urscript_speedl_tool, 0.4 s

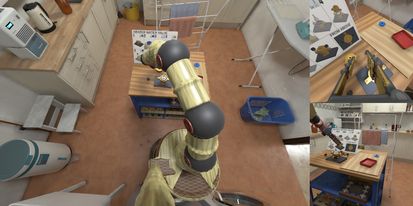R 64 796 715, 43 76 48, 74 1 -67, 41. Camera 956, 0 91 41, 100 0 0

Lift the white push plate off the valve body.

speedl(in_tool([-0.062, 0.120, -0.055, 0.01, 0.00, 0.02]), a=5)
rq_move(209)
